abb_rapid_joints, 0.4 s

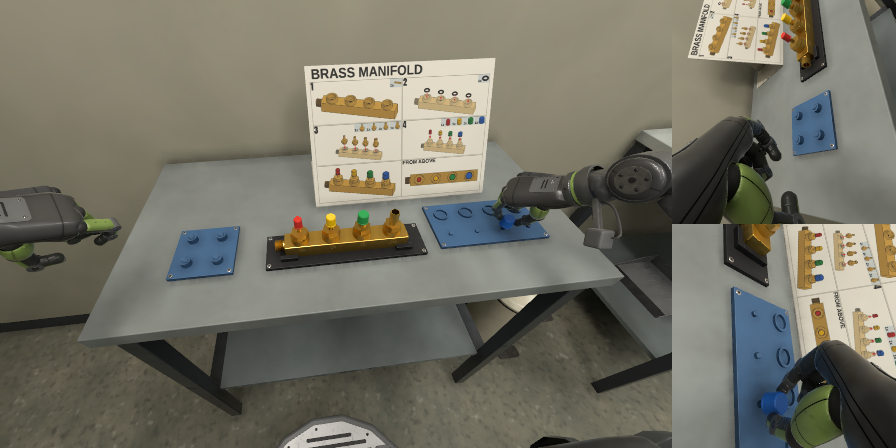R joints 107 89 -112 106 96 -44 -43, 459 -423 922, 27 -23 -94, 64 77 0, 10, tips 15 29 124, 16 63 125, 6 44 69, -9 40 61, -21 40 56. L joints 51 95 -36 128 100 -57 -32, 388 326 1022, 32 19 -93, -50 86 1, 22, tips 17 -21 106, 17 -73 107, 6 -43 74, -10 -40 66, -21 -39 60. Torso joints 378. Base. Head -7 47. Camera 99 -10 1346, 67 -8 -74, -12 -99 0
T_ROB_R: MoveAbsJ [106.9,88.8,-111.8,106.1,96.5,-44.3,-43.3], vmax, fine, tool0;
T_ROB_R: g_MoveTo 9.7;
T_ROB_R: Set_thumb [14.7,28.6,124.0];
T_ROB_R: Set_index [16.2,62.7,125.1];
T_ROB_R: Set_middle [6.5,43.9,68.7];
T_ROB_R: Set_ring [-9.5,40.5,60.9];
T_ROB_R: Set_little [-21.1,39.9,55.7];
T_ROB_L: MoveAbsJ [50.5,95.1,-36.5,127.9,99.7,-57.1,-31.6], vmax, fine, tool0;
T_ROB_L: g_MoveTo 21.7;
T_ROB_L: Set_thumb [16.8,-21.2,106.2];
T_ROB_L: Set_index [16.6,-72.6,107.4];
T_ROB_L: Set_middle [6.4,-43.2,74.4];
T_ROB_L: Set_ring [-9.7,-40.1,66.0];
T_ROB_L: Set_little [-21.0,-39.4,59.8];
Set_torso [378.1];
Set_base [0.0,0.0,0.0];
Set_head [-7.0,47.3];

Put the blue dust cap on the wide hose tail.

T_ROB_R: MoveAbsJ [111.9,86.9,-103.1,107.7,99.9,-57.1,-41.0], vmax, fine, tool0;
T_ROB_R: g_MoveTo 0.0;
T_ROB_R: Set_thumb [15.9,39.6,121.1];
T_ROB_R: Set_index [17.5,52.6,121.9];
T_ROB_R: Set_middle [6.5,43.9,65.3];
T_ROB_R: Set_ring [-10.0,41.0,57.4];
T_ROB_R: Set_little [-21.2,41.0,52.6];
T_ROB_L: g_MoveTo 21.9;
T_ROB_L: Set_thumb [16.7,-21.2,106.2];
T_ROB_L: Set_index [16.8,-72.8,107.3];
T_ROB_L: Set_middle [6.5,-43.3,73.7];
T_ROB_L: Set_ring [-9.8,-40.0,65.9];
T_ROB_L: Set_little [-20.8,-39.5,59.9];
Set_base [-0.1,-0.2,0.0];
Set_head [-7.1,47.3];
